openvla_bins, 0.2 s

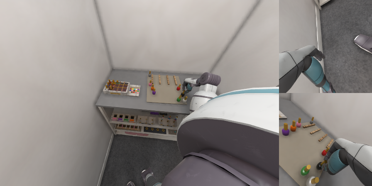R 401 -19 820, 0 66 75, -12 -74 66, 0, tips 22 44 153, 24 76 154, 8 54 92. L -334 1014 797, 4 96 28, 37 25 -90, 119, tips 22 14 152, 30 -130 154, 6 -130 154. Base. Head -32 49. Camera 1541, 0 -66 -75

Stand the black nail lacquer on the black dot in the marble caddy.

117 117 118 128 127 126 1 128 130 128 128 125 128 128 129 127 128 128 128 128 128 128 255 128 128 128 128 128 128 128 128 128 128 128 128 128 128
